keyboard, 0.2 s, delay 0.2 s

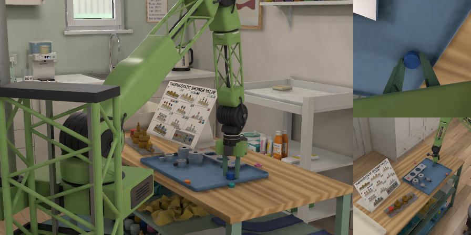R 204 615 1884, 0 100 0, 90 0 -43, 35. Base. Camera 628, 0 20 98, 100 0 0

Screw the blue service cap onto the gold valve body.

> a8 r25 w10 q6 x9
